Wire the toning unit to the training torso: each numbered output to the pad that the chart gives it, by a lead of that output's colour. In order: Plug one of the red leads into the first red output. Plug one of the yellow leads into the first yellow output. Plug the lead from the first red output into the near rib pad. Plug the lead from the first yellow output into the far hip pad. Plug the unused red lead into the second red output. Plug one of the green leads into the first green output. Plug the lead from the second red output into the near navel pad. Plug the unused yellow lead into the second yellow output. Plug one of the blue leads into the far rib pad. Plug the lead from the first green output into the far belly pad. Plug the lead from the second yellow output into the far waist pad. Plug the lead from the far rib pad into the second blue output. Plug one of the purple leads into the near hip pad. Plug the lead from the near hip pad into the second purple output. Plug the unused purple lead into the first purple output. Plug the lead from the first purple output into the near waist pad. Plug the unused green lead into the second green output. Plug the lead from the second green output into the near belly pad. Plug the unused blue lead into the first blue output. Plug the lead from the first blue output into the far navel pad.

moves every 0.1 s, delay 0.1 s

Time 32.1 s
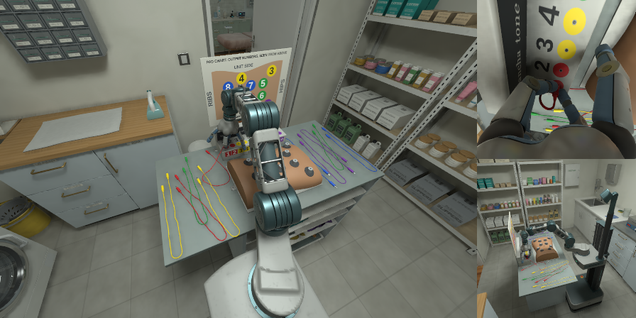C545 R484649427487599500483498402003t500490656i597500656m500513657r402500656e515569361

R498501500
R498499500
R498498499
hold
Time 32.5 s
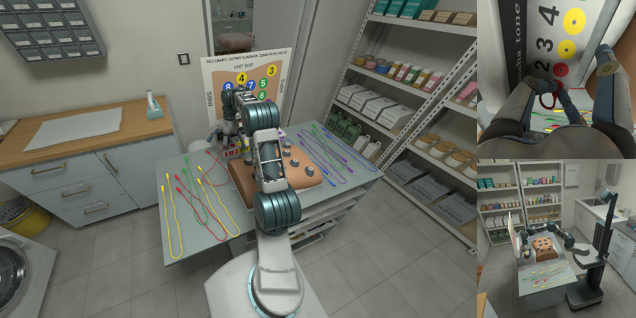C545 R484648426488599499483497402004t500490656i597500656m500513657r402500656e515569361

R498498500
hold
hold
R500500500500500500500
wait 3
Rt500519488m500470479
Rt500508496m500486493
Rt500499500m500501500
Rt500497500m500503500
Rt500496499m500504499
Rm500503499
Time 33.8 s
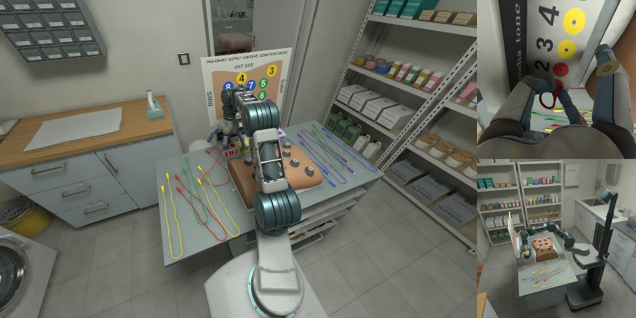C545 R484648426488599499483497402009t500487657i597500656m500516658r402500656e515569361

Rt500498500
Rt500497501i513500493r487500493
R500499500t500497501i517500490r484500490
R499487500500500498500t500497501m500501501r485500491
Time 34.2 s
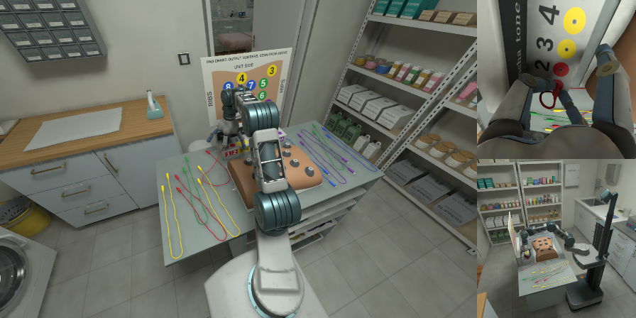C545 R484648426488599499483497402015t500484656i604500653m500518657r396500653e515569361

R498472499500500497500i513500491r486500490
R495463497500502493500i512500491r488500491
R490461496500505490500
R472477487500513492500i505500495r495500496
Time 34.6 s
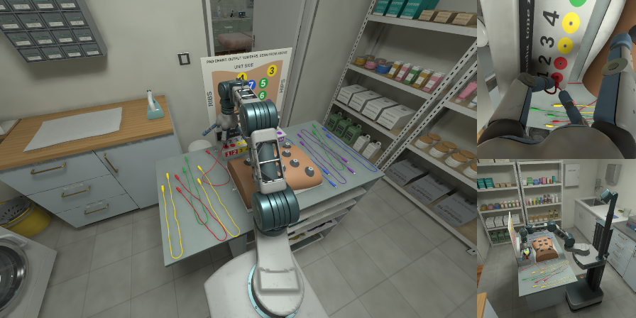C545 R483636426495600500480499402018t500481657i620500642m500519658r379500641e510568359

R456498477500523497500
R449513472500527499500
R449520473500528500500i501500499
R451525474499526500500
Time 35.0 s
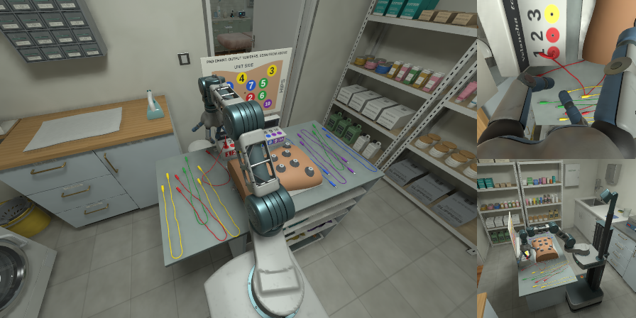C545 R465636417499600500450500414018t500481657i623500639m500519658r377500639e498566353

R455528476500524500500
R464526481500520500500
R473520486500514500500
R486511492500508500500
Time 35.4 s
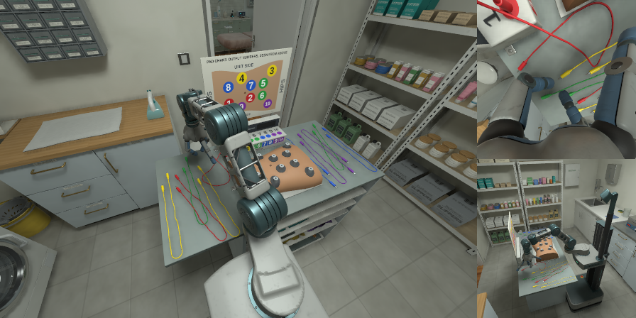C545 R448647407500600500424500435019t500481657i624500638m500519658r376500639e488567350

R495503497
hold
hold
hold
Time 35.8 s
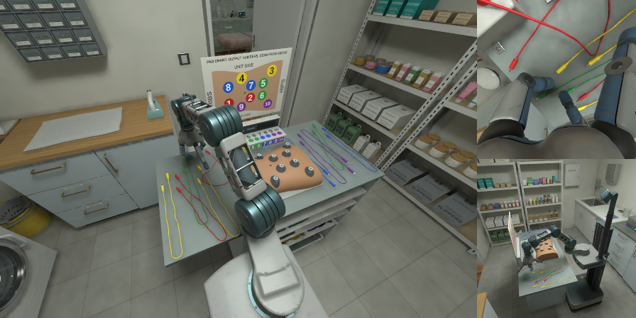C545 R445649406500600500421500438019t500481657i624500638m500519658r376500639e487567350

hold
hold
hold
R501499500
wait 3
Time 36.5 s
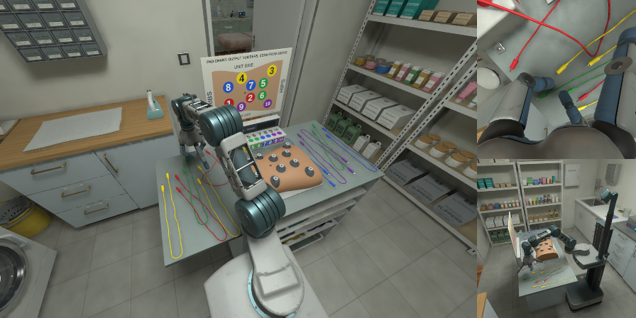C545 R445649406500600500421500438019t500481657i624500638m500519658r376500639e488567350

R502516496
R505531492
R506535492
R505531494
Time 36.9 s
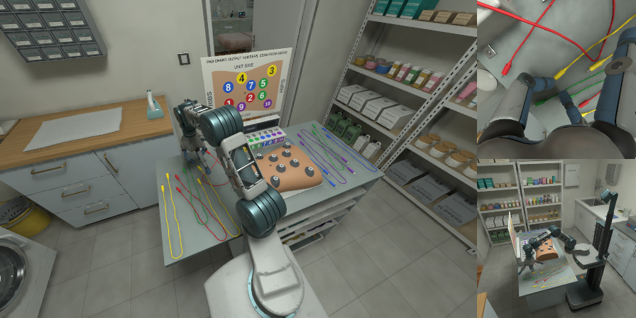C545 R447659404500600500421500438019t500481657i624500638m500519658r376500639e488568350

R503526496
R501520498
R501511500
hold
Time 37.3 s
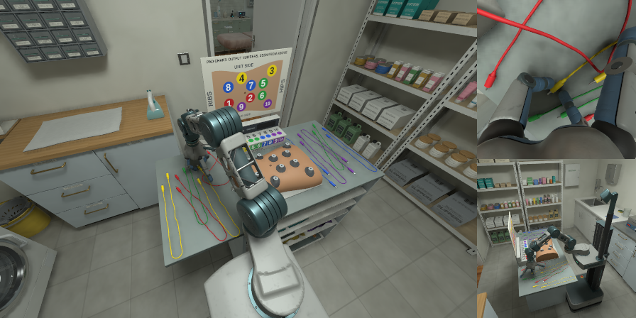C545 R447667403500600500421500438018t500481657i624500638m500519657r376500639e487570352

hold
R501502501t500504500m500495500
hold
Rt500504500
R501503501t500504500m500495500
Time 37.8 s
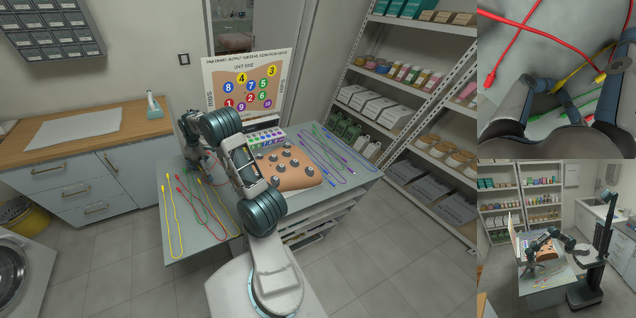C545 R448667403499600500421500438011t500485657i624500638m500515657r376500639e487570352

Rt500504500
Rt500502500m500501500
R501503500t500502499i499500501m500496498r501500501
Ri497500503r503500503
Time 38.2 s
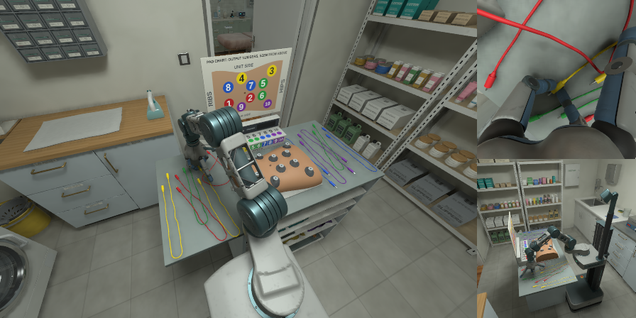C545 R448667403500600500421500438007t500487657i624500638m500514658r376500639e487570352

R501502500t500502499i495500504m500494498r504500504
R501499500i495500504r504500504
R501493500i496500503r503500503
R500483500i494500505
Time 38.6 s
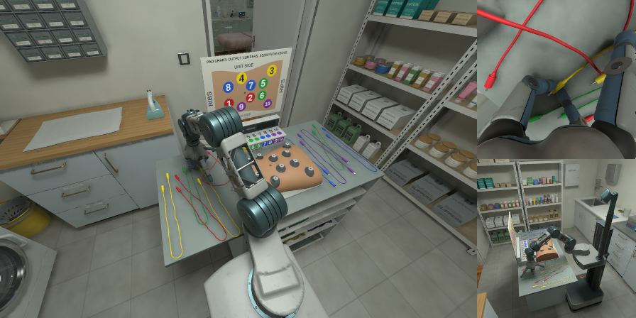C545 R448667403500600500421500438006t500487657i619500643m500513657r381500642e488569351

R498476498500498500500i494500505r502500501
R490478487499490499500
R480485474498480499500i499500500r502500501
R472494464499473498500i502500498r506500504
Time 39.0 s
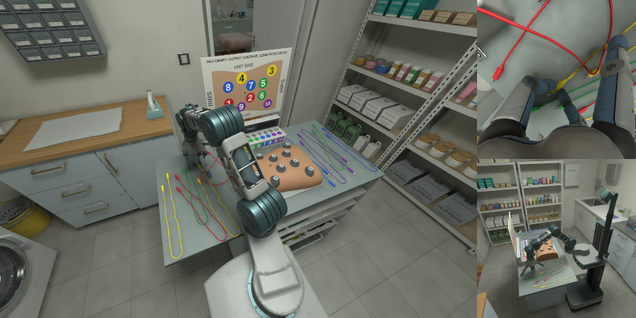C545 R445658399500600499428500431006t500487657i613500647m500513657r383500644e487566347

R470501460499470498500i501500499r505500504
R469504458498469497500i498500501
R469505458498468497500
R469506458499468498500
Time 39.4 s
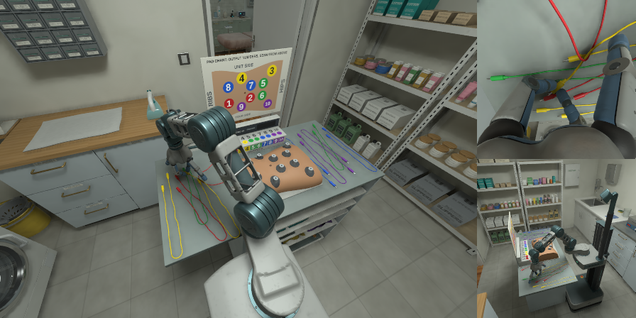C545 R432658382504600498465500406006t500487657i613500647m500513657r388500648e479565339

R469505459500469498500
R469504459500469498500
R469505459500470497500
R473508464500473498500
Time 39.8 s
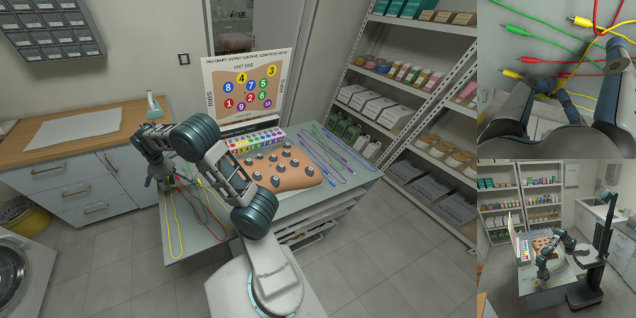C545 R419661364508600501512500401006t500487657i611500648m500513657r388500648e470566331

R478511470500478499500
R483513482500487499500
R486513491
R490510496
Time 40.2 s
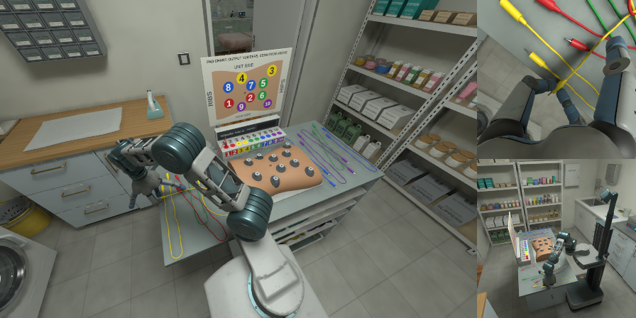C545 R410666353510599503538499408006t500487657i611500648m500513657r388500648e462569327

R494504498
R496501498
R496502498
R497503499
